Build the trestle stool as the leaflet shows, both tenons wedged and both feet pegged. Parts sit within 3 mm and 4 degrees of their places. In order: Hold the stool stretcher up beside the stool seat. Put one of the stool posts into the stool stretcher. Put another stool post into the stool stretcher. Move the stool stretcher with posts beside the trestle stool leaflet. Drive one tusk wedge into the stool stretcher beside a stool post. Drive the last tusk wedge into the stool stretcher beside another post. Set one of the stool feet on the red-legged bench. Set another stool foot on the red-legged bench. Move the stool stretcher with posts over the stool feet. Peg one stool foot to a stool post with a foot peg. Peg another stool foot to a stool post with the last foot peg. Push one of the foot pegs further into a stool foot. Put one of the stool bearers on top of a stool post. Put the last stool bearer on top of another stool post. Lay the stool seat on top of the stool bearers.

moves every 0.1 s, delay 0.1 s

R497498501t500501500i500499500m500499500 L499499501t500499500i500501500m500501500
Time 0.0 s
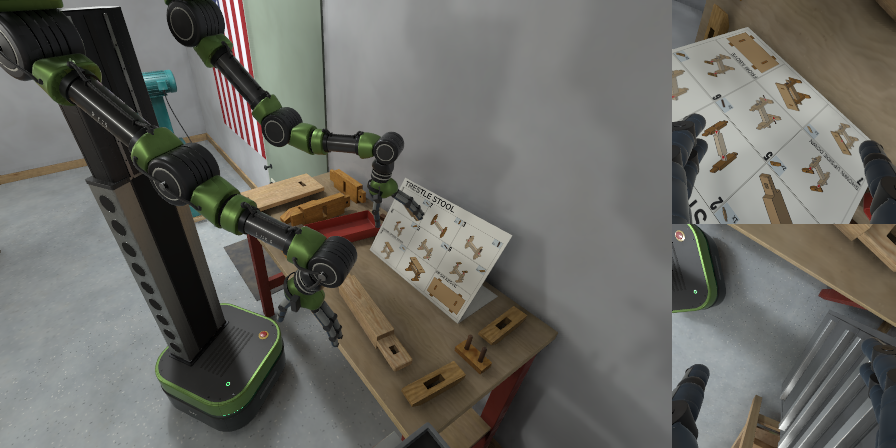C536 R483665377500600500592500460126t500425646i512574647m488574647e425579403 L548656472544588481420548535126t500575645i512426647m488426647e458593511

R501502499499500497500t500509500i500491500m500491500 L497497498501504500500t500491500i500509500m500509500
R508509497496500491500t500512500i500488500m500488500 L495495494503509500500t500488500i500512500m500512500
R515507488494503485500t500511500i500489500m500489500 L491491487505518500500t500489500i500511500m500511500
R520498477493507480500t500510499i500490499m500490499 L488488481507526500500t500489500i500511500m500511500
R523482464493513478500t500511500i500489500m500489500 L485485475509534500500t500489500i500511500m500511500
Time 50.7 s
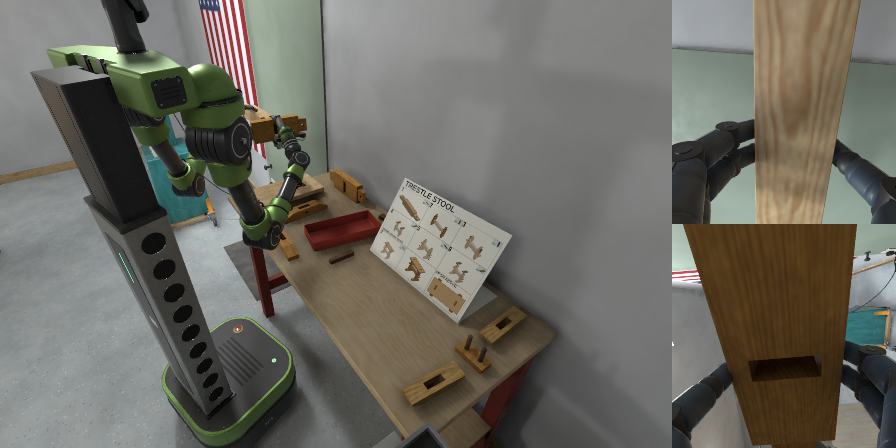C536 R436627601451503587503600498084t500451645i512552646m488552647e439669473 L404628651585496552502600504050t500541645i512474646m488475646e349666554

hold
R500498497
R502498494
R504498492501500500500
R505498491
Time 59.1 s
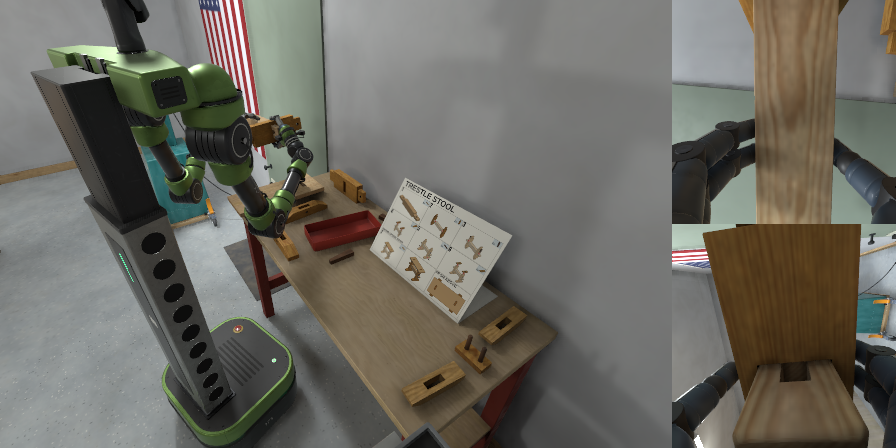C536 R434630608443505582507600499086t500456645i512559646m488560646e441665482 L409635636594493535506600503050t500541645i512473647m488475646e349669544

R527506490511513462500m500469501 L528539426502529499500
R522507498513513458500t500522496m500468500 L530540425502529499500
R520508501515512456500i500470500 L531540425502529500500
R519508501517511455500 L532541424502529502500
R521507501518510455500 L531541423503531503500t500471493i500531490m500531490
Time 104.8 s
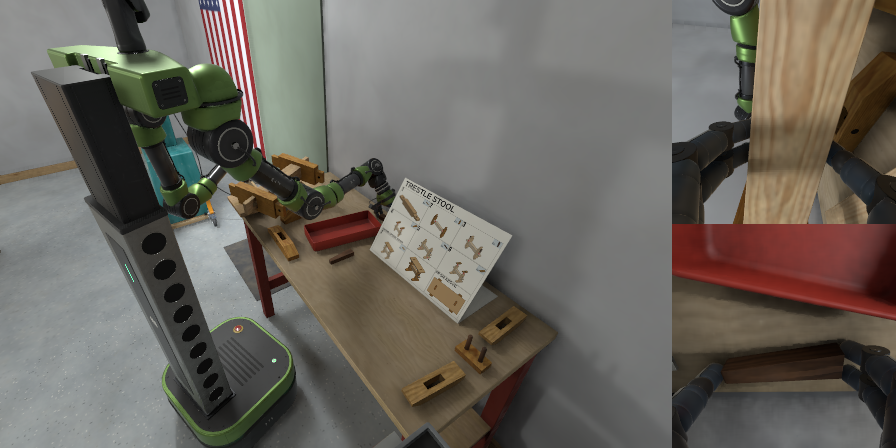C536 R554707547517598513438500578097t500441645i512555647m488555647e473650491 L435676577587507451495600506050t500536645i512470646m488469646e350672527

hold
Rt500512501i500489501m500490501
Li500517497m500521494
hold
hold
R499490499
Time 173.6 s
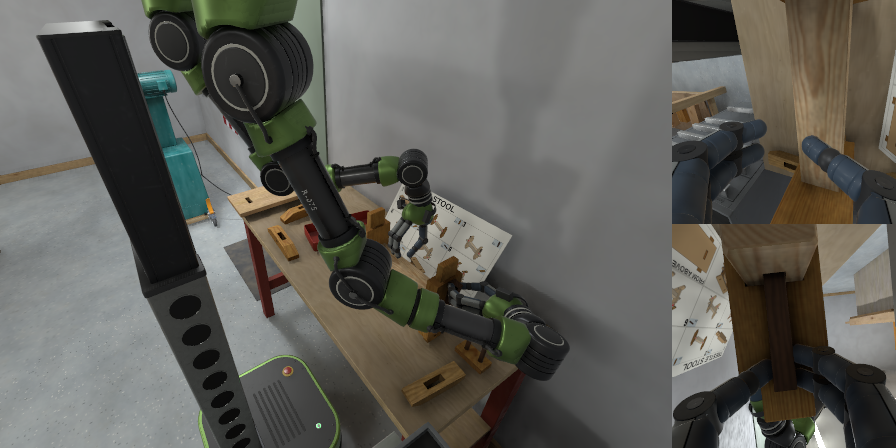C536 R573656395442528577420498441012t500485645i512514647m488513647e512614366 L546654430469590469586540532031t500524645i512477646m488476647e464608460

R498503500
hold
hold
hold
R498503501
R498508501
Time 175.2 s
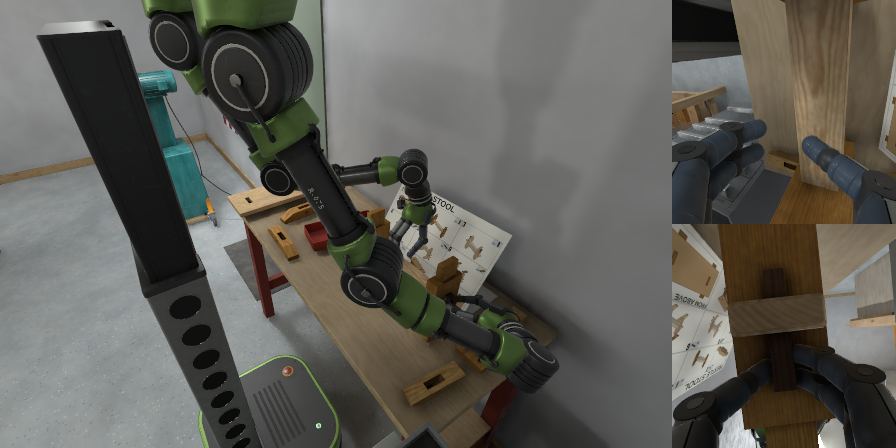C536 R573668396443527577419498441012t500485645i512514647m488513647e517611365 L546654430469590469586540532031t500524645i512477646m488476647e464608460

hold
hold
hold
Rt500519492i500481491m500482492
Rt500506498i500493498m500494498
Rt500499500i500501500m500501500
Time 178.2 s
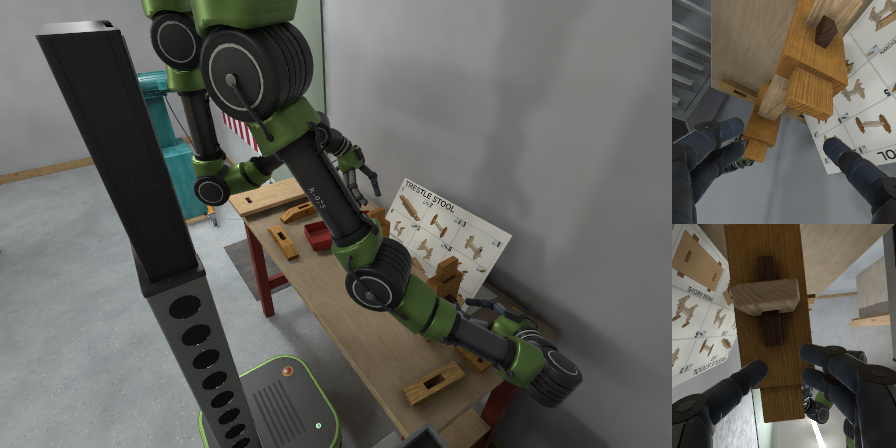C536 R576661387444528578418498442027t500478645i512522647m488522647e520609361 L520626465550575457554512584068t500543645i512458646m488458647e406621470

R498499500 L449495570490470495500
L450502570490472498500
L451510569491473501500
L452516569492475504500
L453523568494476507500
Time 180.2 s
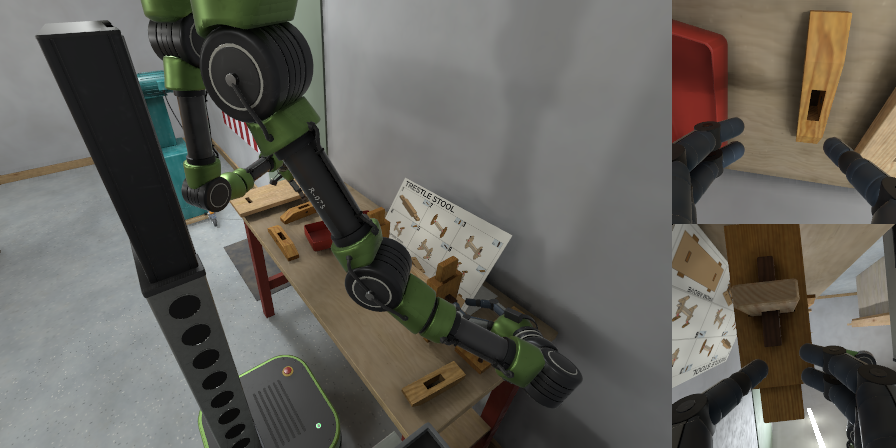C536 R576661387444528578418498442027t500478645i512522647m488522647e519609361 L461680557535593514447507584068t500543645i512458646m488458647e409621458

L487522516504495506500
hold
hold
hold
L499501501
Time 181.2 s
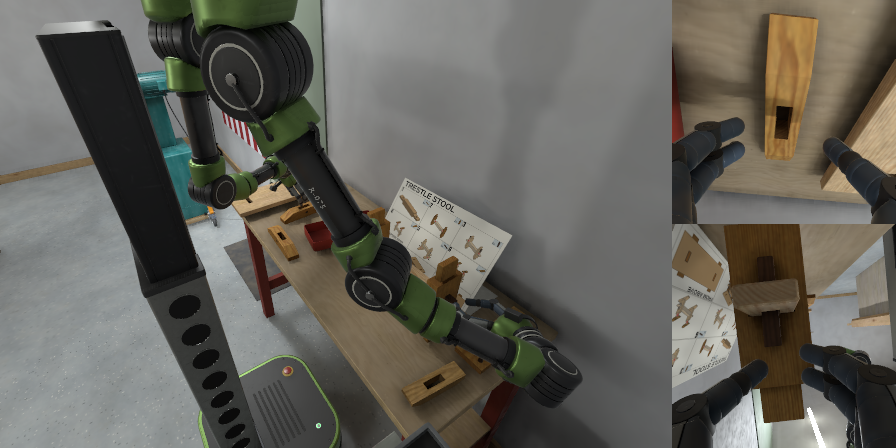C536 R576661387444528578418498442027t500478645i512522647m488522647e519609361 L457689563528594520442500581065t500542645i512459646m488460647e412621462

L508528507i500502500m500502500
L507527507t500492499i500506500m500506499
L506525506t500497500i500502500m500502500
L505521505t500492499i500506500m500507499
L504518504t500503500i500499500m500499500
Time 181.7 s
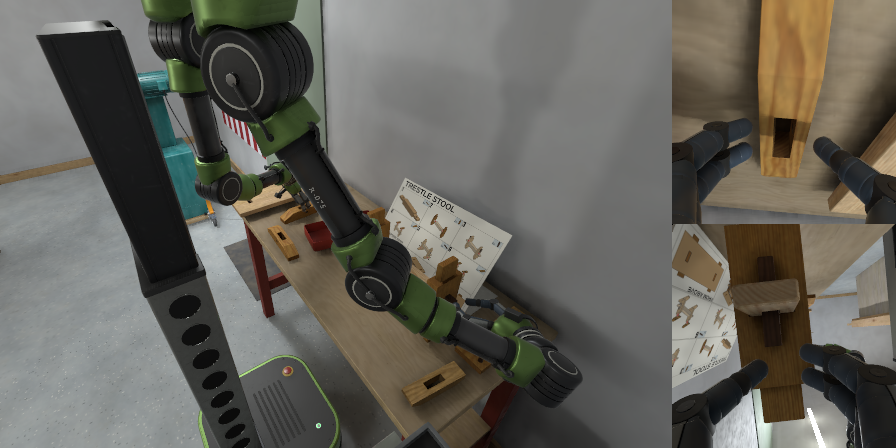C536 R576661387444528578418498442027t500478645i512522647m488522647e519609361 L461699566528594519442500582052t500534645i512465646m488465646e415622468

L503512502m500498500
hold
hold
L499501500
hold
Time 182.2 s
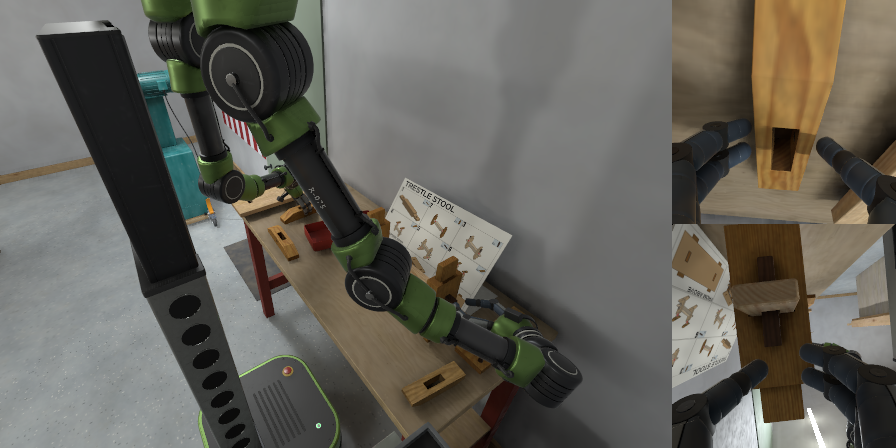C536 R576661387444528578418498442027t500478645i512522647m488522647e519609361 L462703567528594519442500582056t500537645i512464646m488464646e416622471

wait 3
Lt500495500i500505500m500505500
hold
hold
Lt500496500i500505500m500505500
Lt500496500i500505500m500505500
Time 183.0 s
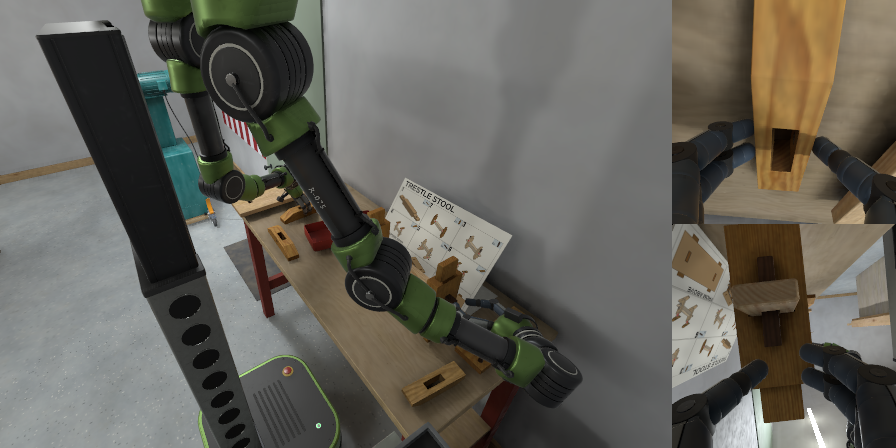C536 R576661387444528578418498442027t500478645i512522647m488522647e519609361 L462703567528594519442500582047t500532645i512469646m488469646e416622471

Lt500496500
Lt500496500i500499500m500505500
Lt500495499i500504499m500504499
Lt500484495i500513497m500512497
Lt500474491i500521494m500520494
Lt500473489i500522493m500522493
Lt500473490i500523493m500523493
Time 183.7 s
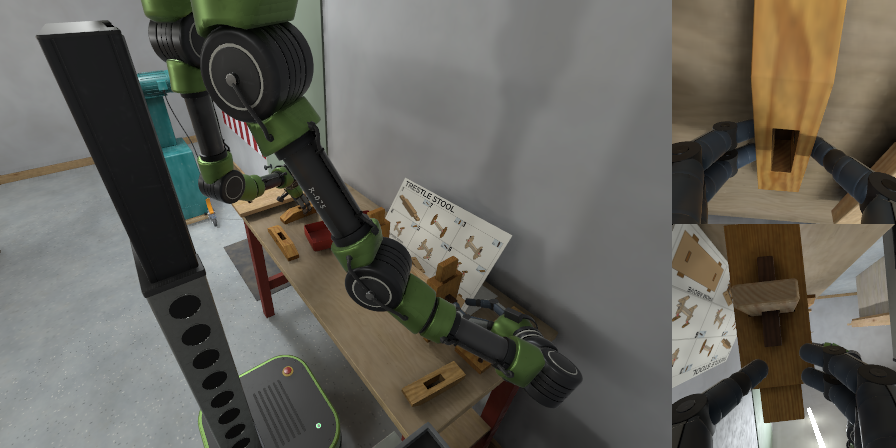C536 R576661387444528578418498442027t500478645i512522647m488522647e519609361 L462703567528594519442500582038t500527644i512472646m488472646e416622471

hold
hold
R502489502500501500500 L499490500
R505481504500502499500 L500480499
R504487499 L503466496
R500499492 L508457489500499499500
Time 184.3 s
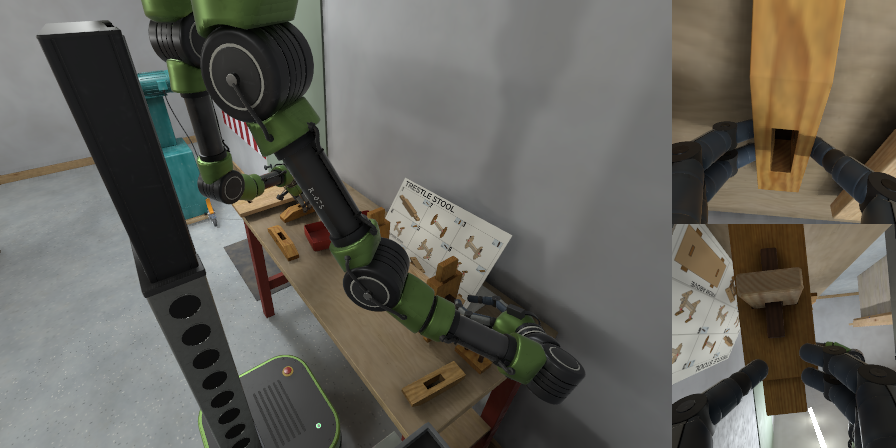C536 R577658387445529579418498443027t500478645i512522647m488522647e518610361 L462700566527594519442500582038t500527644i512472646m488472646e416622470

R498506490500501500500 L522458473
L535464456499499499500
R498502496 L545470444
L548474438
L549478435499499499500
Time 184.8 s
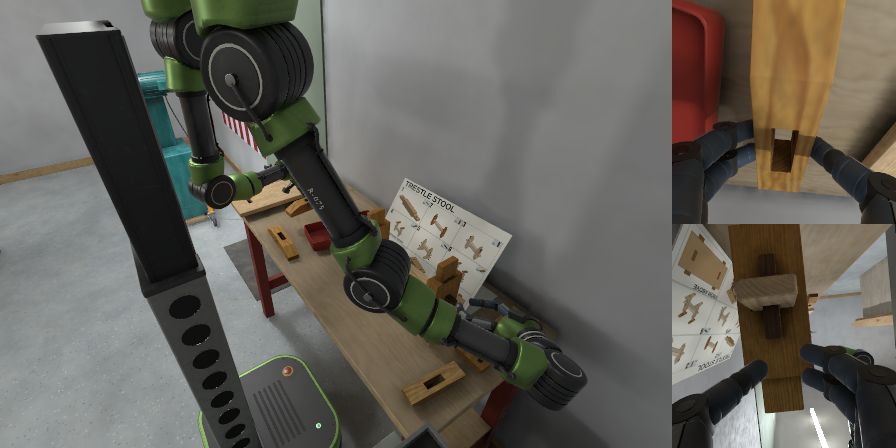C536 R577660385446528579417498444027t500478645i512522647m488522647e519609360 L473685553528594519441501581038t500527644i512472646m488472646e411621464

L547483432
L543490432
L538497434
L529502445
L521504457
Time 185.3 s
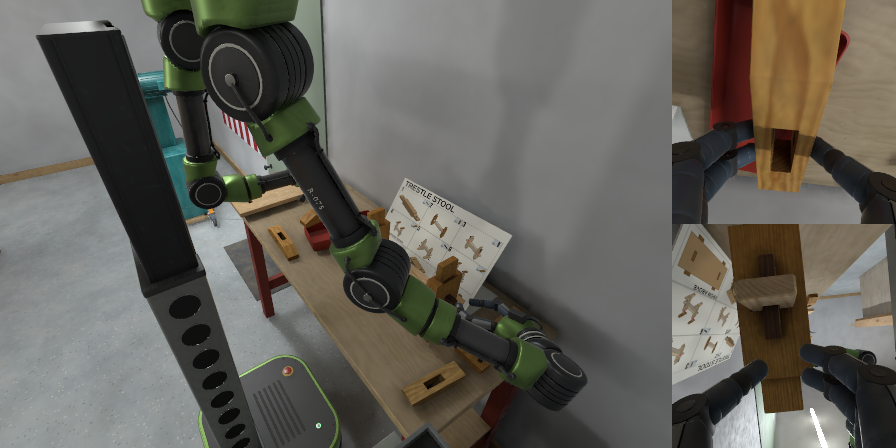C536 R577660385446529579417498444027t500478645i512522647m488522647e519609360 L490680526528594520441501580038t500527644i512472646m488472646e406621465

L512504473
hold
hold
hold
hold
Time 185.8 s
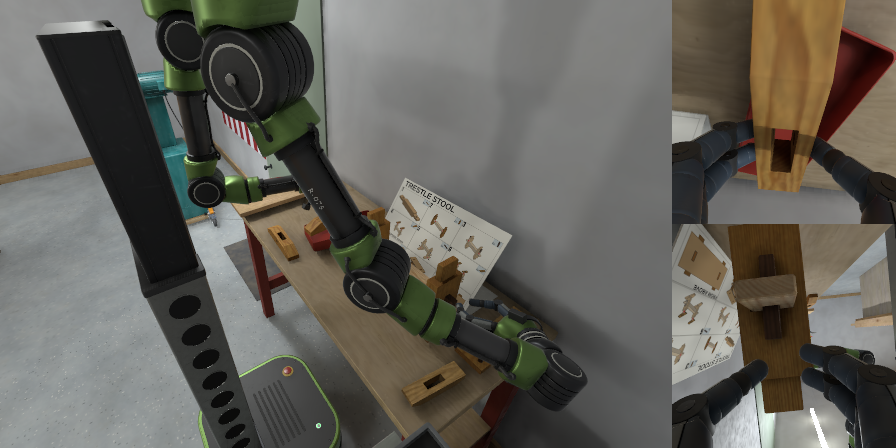C536 R577660385446529579417498444027t500478645i512522647m488522647e519609360 L494682517528594519441502581038t500527644i512472646m488472646e406621467

hold
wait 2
B495494500
B486485500
B476474500
B468466500
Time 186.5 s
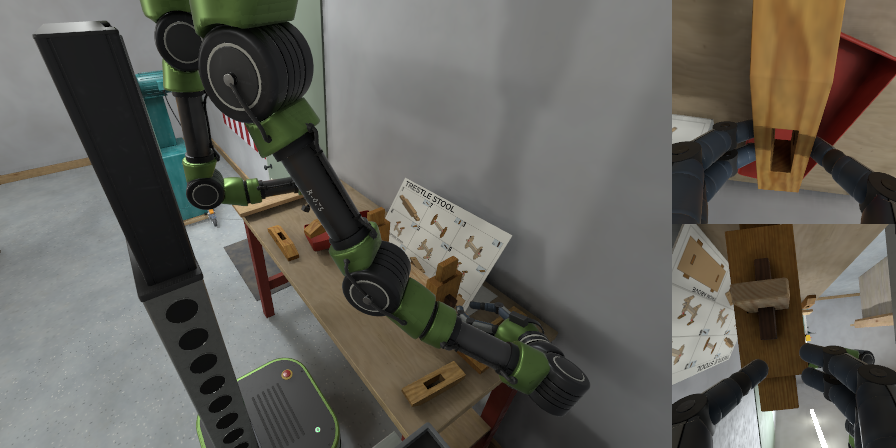C536 R576659381446529579417498444027t500478645i512522647m488522647e518609356 L493683513528594518441502581038t500527644i512472646m488472646e405621463

B462460500
B459457500
R500500500 B460457500
B464461500
Lm500524492 B471468500
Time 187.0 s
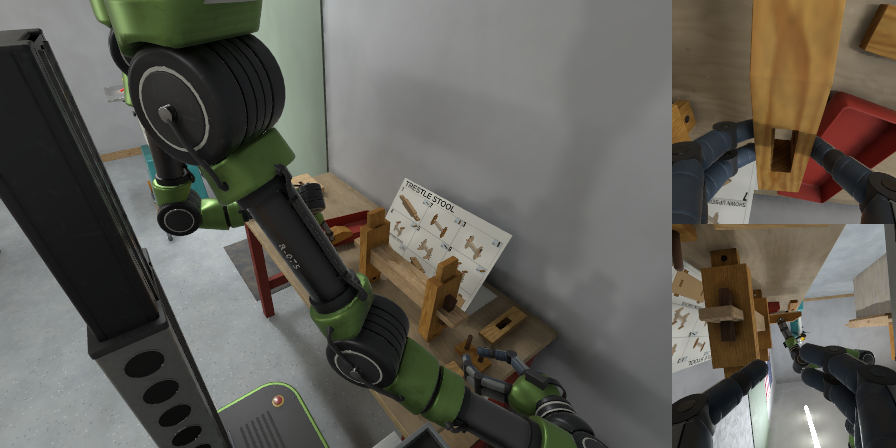C536 R570660345446528579417499444027t500478645i512522647m488522647e512609322 L487681478528594519441501581038t500527644i512472646m488472646e399621429

B479477501
B488488500
hold
hold
hold
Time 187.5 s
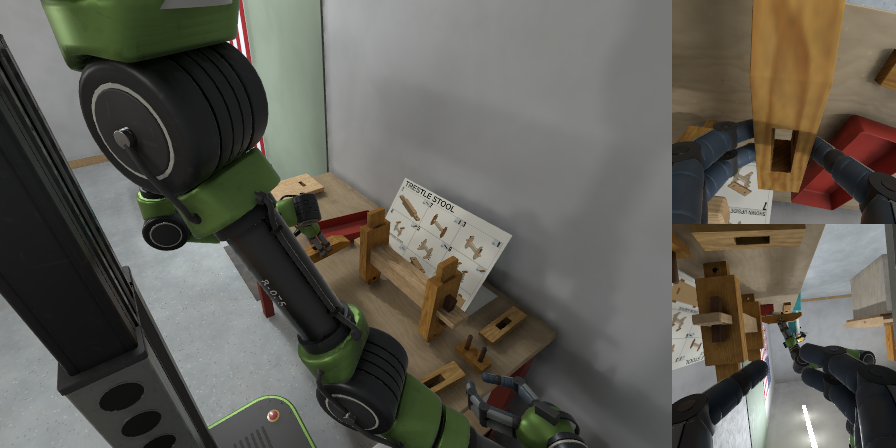C536 R568659338446529579417498444027t500478645i512522647m488522647e510610314 L485682471528594519441502581038t500527644i512472646m488472646e398621421

hold
hold
hold
hold
hold
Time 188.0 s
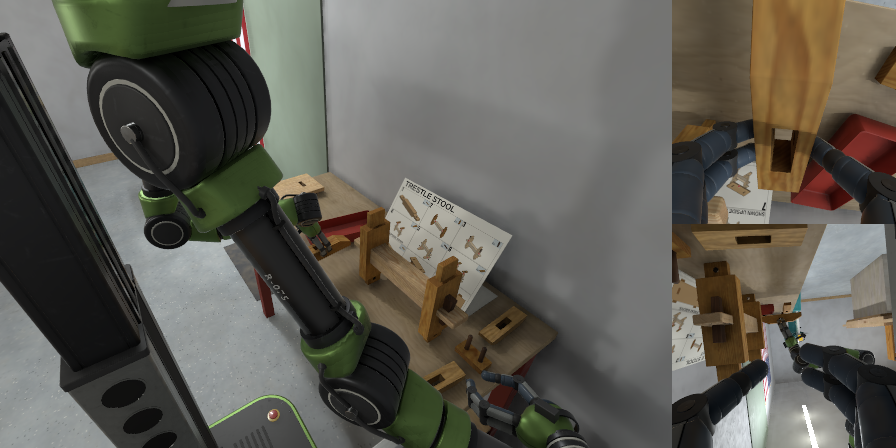C536 R569660338446528579417498444027t500478645i512522647m488522647e510609314 L485682470528594519441502581038t500527644i512472646m488472646e397621421

hold
L502511498500502500500
L505522494499504500500
L508534491499505500500
L507540491499505500500
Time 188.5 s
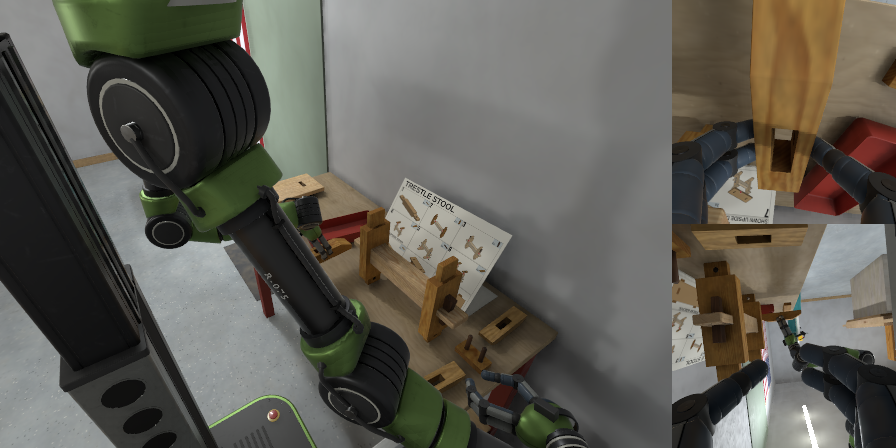C536 R569660338446529579417498444027t500478645i512522647m488522647e510609314 L487687469529594517443502582038t500527644i512472646m488472646e399621421

L505540494
L502536497
L500524499500501500500
hold
hold
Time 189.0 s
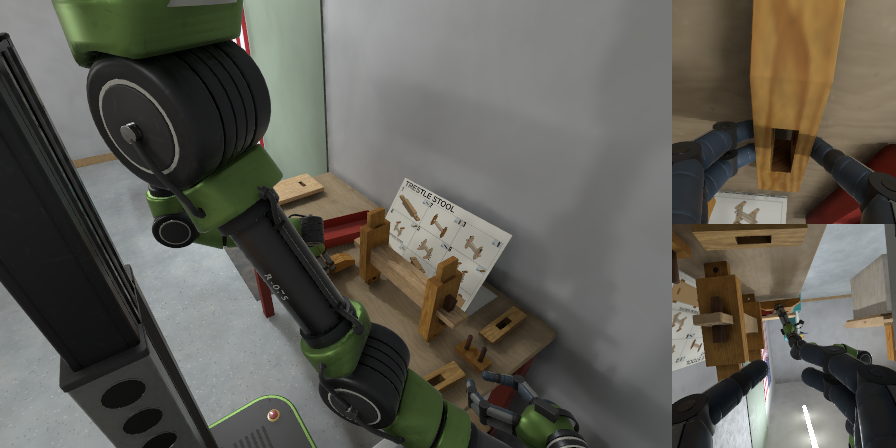C536 R569660338446529579417498444027t500478645i512522647m488522647e510609314 L488700468529594516446502584038t500527644i512472646m488472646e402621422

hold
hold
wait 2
L499502500
L499505499
L499506499
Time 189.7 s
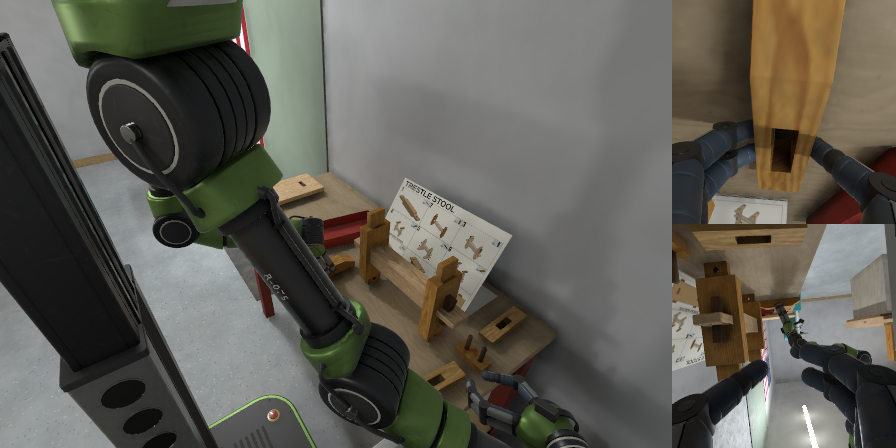C536 R569660338446529579417498444027t500478645i512522647m488522647e510609314 L488701468529594516446502584038t500527644i512472646m488472646e402621422

L499506499
L499505500
L498504500
hold
hold
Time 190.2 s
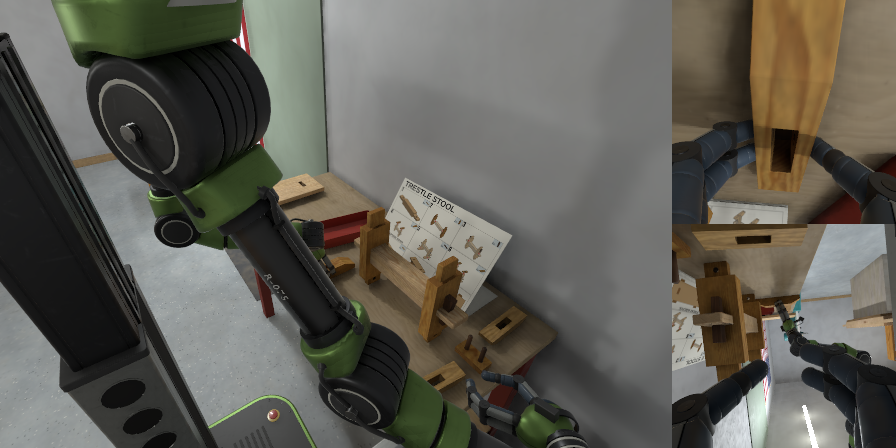C536 R569660338446529579417498444027t500478645i512522647m488522647e510609314 L488703467529594516446502584038t500527644i512472646m488472646e403621423

L499500500
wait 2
Lt500481494i500518495m500518494
Lt500493499i500506499m500506499
Lt500501500i500499500m500499500
Lt500502500i500498500m500498500
Lt500503500i500497500m500497500
Lt500503500i500496500m500496500
L499500501t500507500i500494500m500494500
hold
Lt500505501
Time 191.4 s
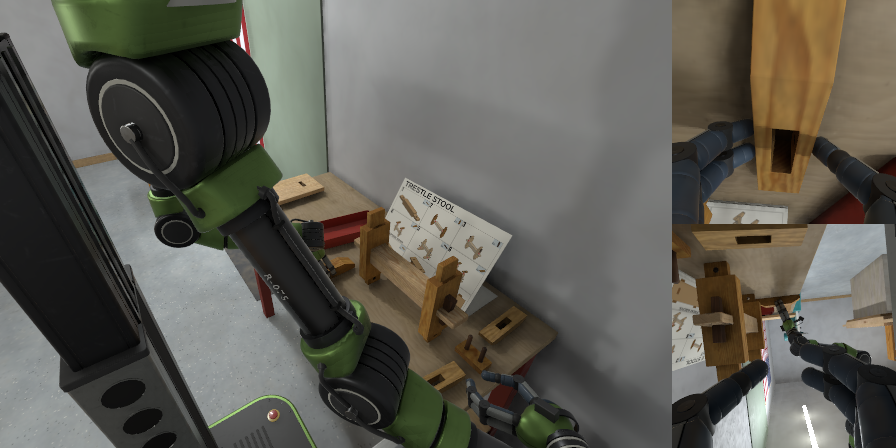C536 R569660338446529579417498444027t500478645i512522647m488522647e510609314 L489703467529594516446502584051t500534645i512466646m488467646e403621423

hold
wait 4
L499500499
hold
hold
hold
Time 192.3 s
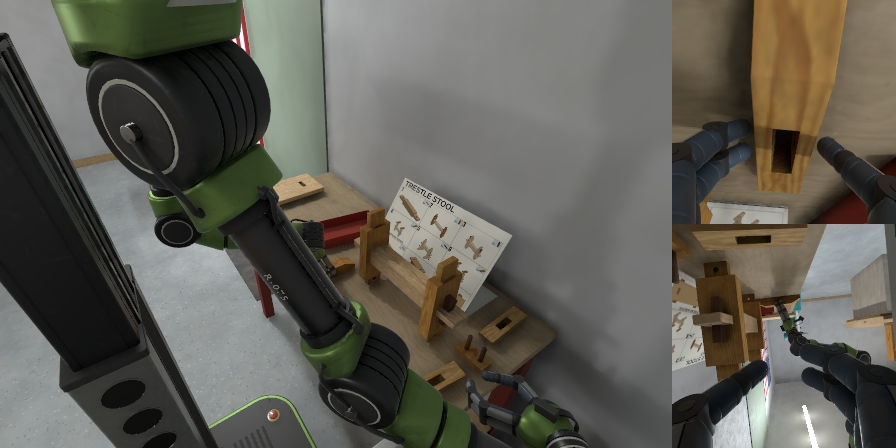C536 R569660338446529579417498444027t500478645i512522647m488522647e510609314 L489703467529594516446502584056t500537646i512464646m488464646e403621423

L496488499t500504500i500495500m500495500
L493475499500499499500t500506500i500494500m500494500
L484466504500491498500t500505500
L474464512499482497500
L465473523499470495500
L458483532499462494500m500499500
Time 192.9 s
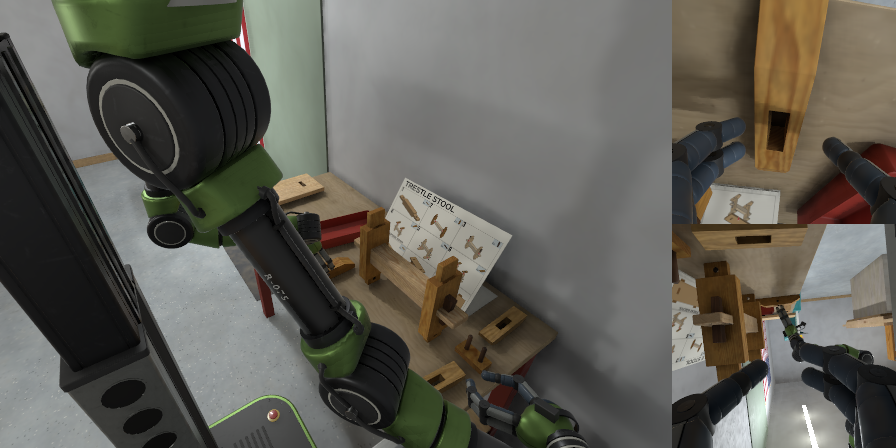C536 R569660338446529579417498444027t500478645i512522647m488522647e510609314 L484694469529594519437504578067t500543646i512459646m488459646e397621421

L455491538499456493500
L453495540499454493500
L453497541499453493500
L453497541499453493500
L453497541499453493500
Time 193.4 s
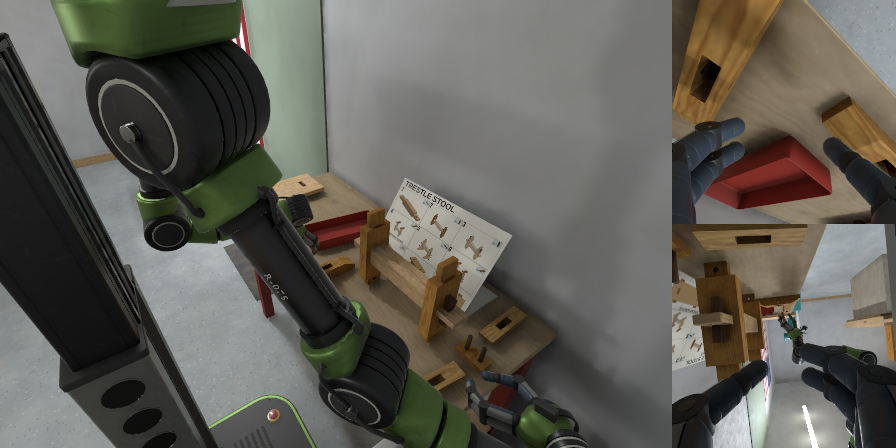C536 R569660338446529579417498444027t500478645i512522647m488522647e510609314 L469690483524592531407512535067t500543646i512459646m488458646e397621418

L453497541499453493500
L455497540499455493500
L458497538499458494500
L465497531499465495500
L473498524500473497500
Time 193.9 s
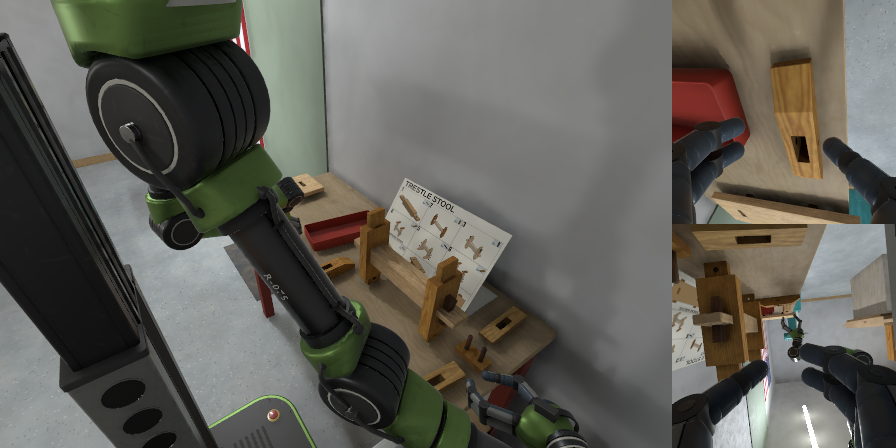C536 R569660338446529579417498444027t500478645i512522647m488522647e510609314 L451689500510591540406522474067t500543646i512459646m488458646e404621420

L482499514500483498500
L490499507
hold
hold
hold
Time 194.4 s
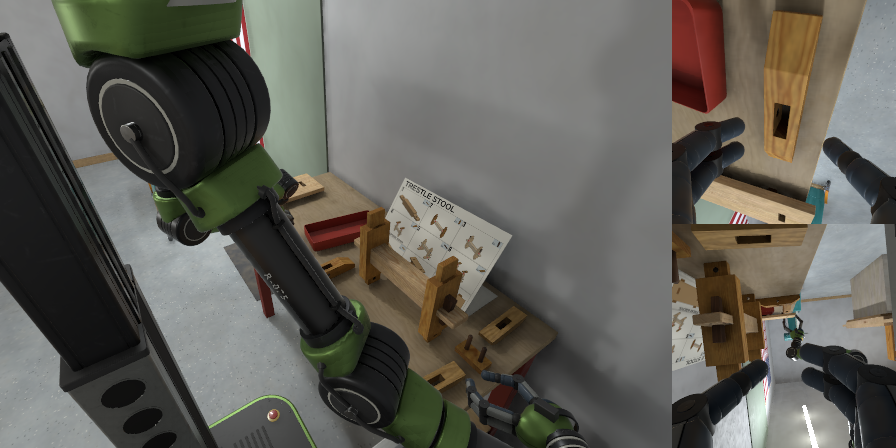C536 R569660338446529579417498444027t500478645i512522647m488522647e510609314 L444689506503591541416525452067t500543646i512459646m488458646e407622423

L500508505t500496500i500504500m500504500
L500516508t500495500i500505500m500505500
L500523512t500495500m500505500
L500526513499500500500t500496500i500503500
L499526512t500488498i500509499m500509499
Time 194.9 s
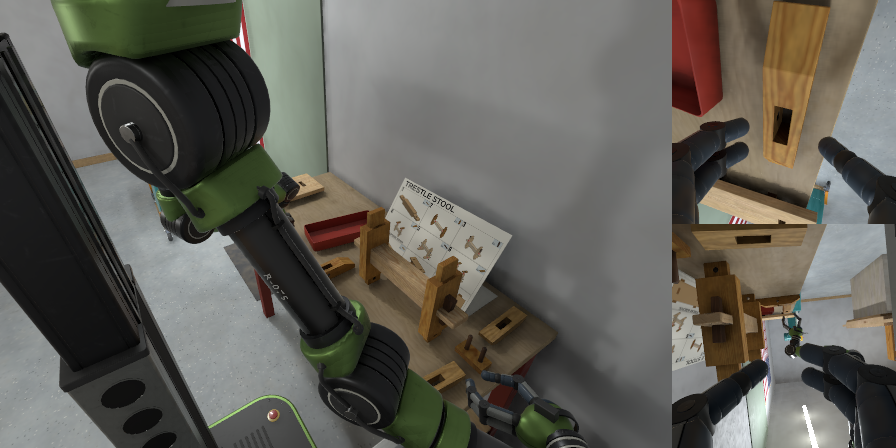C536 R569660338446529579417498444027t500478645i512522647m488522647e510609314 L445694509503591541416524452059t500538646i512463646m488463646e408622425

L500524511t500496499i500503500m500503500
L499521509t500502500i500499500m500499500
L499517508t500506501m500497501
L499512505
Lm500499500
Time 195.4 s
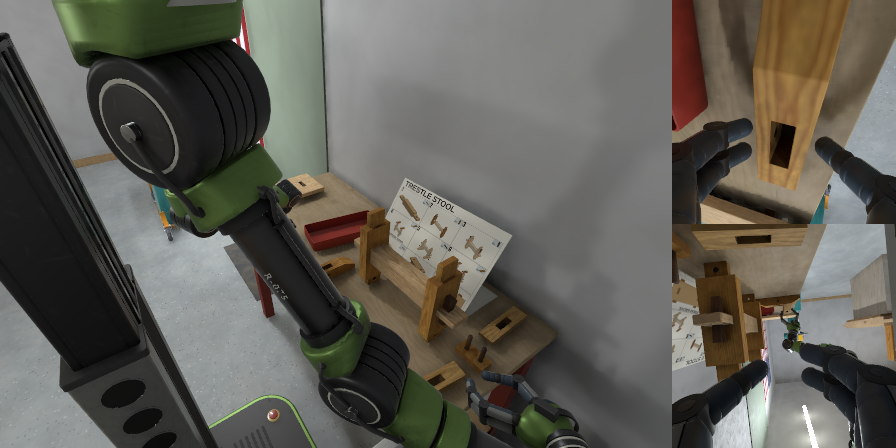C536 R569660338446529579417498444027t500478645i512522647m488522647e510609314 L445702513503591541416524452055t500536645i512465646m488465647e412621430

hold
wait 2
Lt500496500i500504500m500504500
Lt500495500i500505500m500505500
Lt500495500
Lt500495500i500505500m500505500
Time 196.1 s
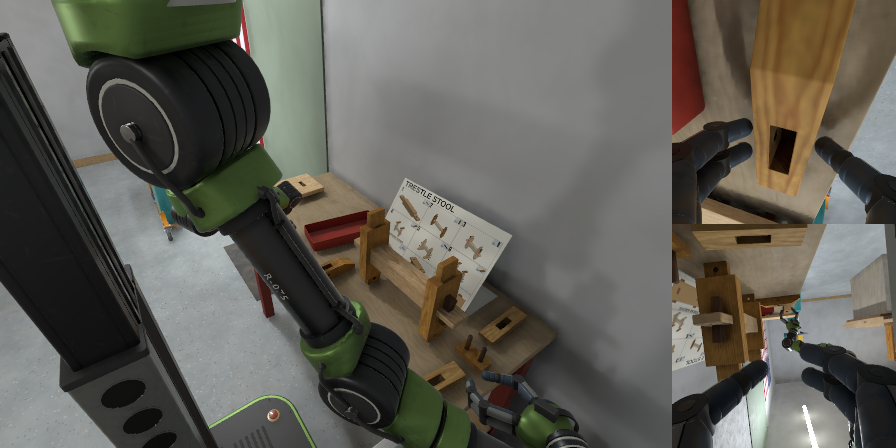C536 R569660338446529579417498444027t500478645i512522647m488522647e510609314 L445704513503591541416524452050t500534646i512467646m488467647e412621431

Lt500495500i500504500m500505500
Lt500495500i500504500m500505500
Lt500495500i500504500m500499500
Lt500500499i500504500m500499500
Lt500498499i500500501m500502499
Lt500488497i500508498m500511498
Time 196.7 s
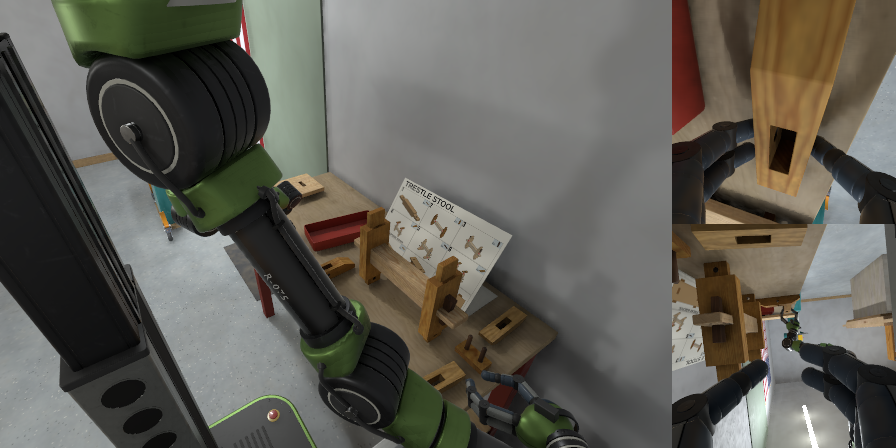C536 R569660338446529579417498444027t500478645i512522647m488522647e510609314 L445703513503591541416524452042t500529645i512472647m488469647e412621431

Lt500477492i500516495m500519495
Lt500471488i500523492m500524493
hold
Lm500524493
Lt500475490
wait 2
L499490500
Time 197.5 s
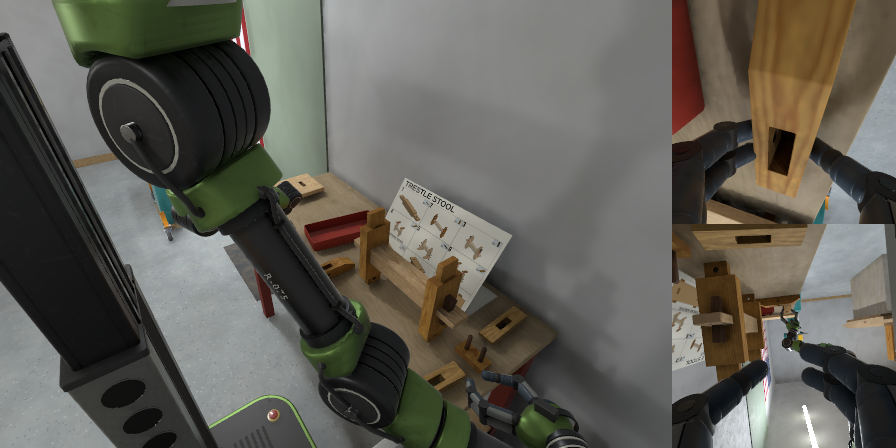C536 R569660338446529579417498444027t500478645i512522647m488522647e510609314 L445704513503591541416524452036t500525644i512473646m488471646e412621431

L499480499
L499467498500503500500
L499460494500508500500
L498466486500519500500
L498477477500530500500
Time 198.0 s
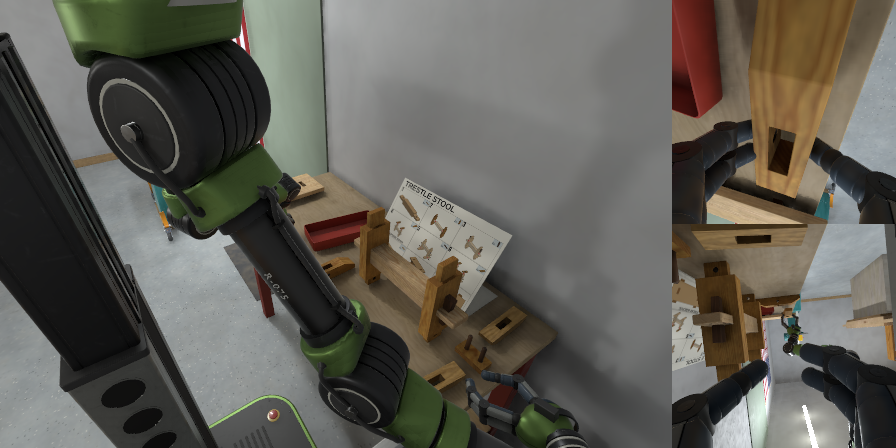C536 R569660338446529579417498444027t500478645i512522647m488522647e510609314 L445694512505591540413524456036t500525644i512473646m488471646e410621428

L501486465501538499500
L506490454501541499500
L514491442501539500500
L522492434501535500500
L529493429500530500500
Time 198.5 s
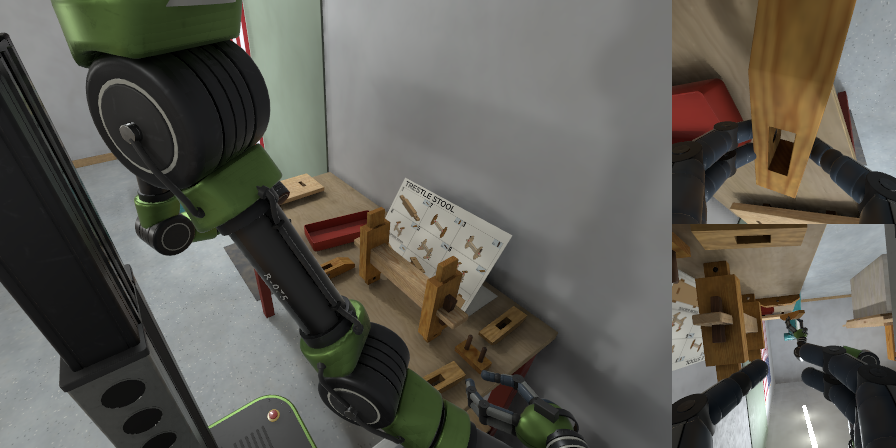C536 R569660338446529579417498444027t500478645i512522647m488522647e510609314 L448688496524591534403524503036t500525644i512473646m488471646e399621413

L534494427500526499500
L537495428500522499500
L540497429499519499500
L542498430499518499500
L544498431499517499500
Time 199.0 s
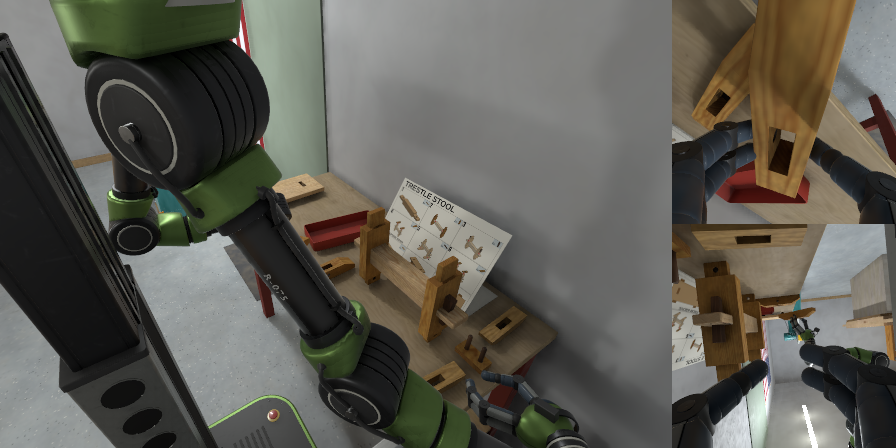C536 R569660338446529579417498444027t500478645i512522647m488522647e510609314 L463686464534591524410524536036t500525644i512473646m488471646e381617413

L546499431499516499500t500475491i500523492m500525492
L548499433499515499500
L551500434499515499500
L553500435499514500500
L556502437499514500500
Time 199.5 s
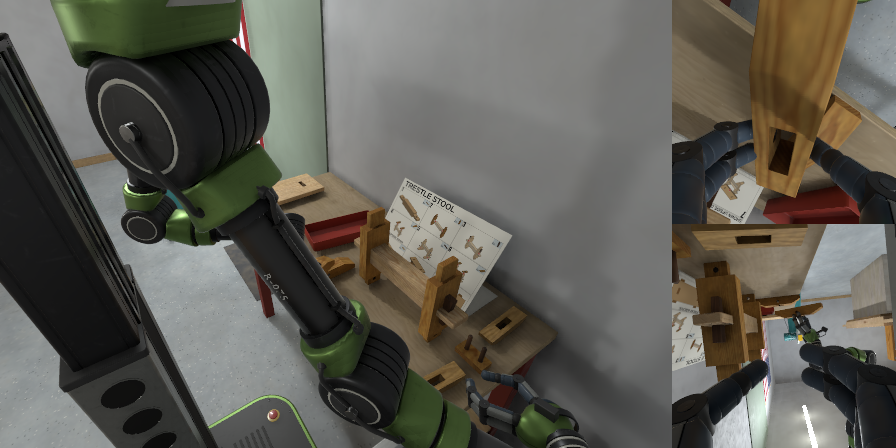C536 R569660338446529579417498444027t500478645i512522647m488522647e510609314 L482686438539591516420524554036t500525644i512473646m488471646e389620425

L558502440499514500500
L562504444499515500500
L565505448499516500500
L569507457499517499500
L570510467499518499500
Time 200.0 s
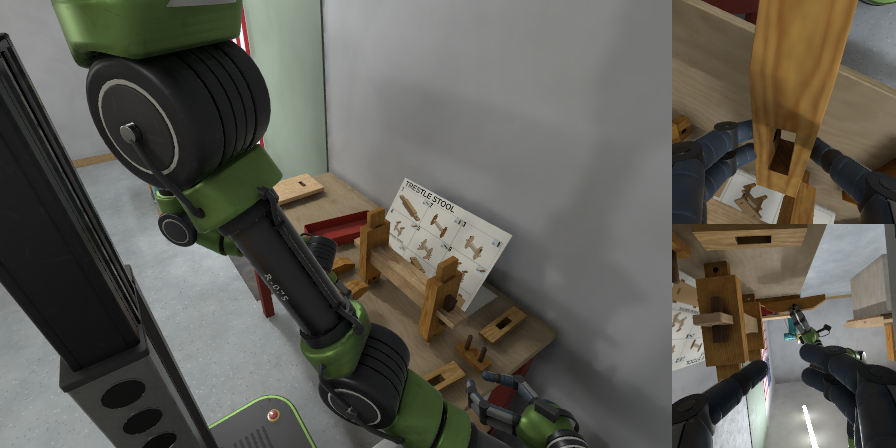C536 R569660338446529579417498444027t500478645i512522647m488522647e510609314 L506689415541591508433524570036t500525644i512473646m488471646e413621422

L564517482499517499500
L553524494500515500500
L535528501
L518527503
L506520502500502499500
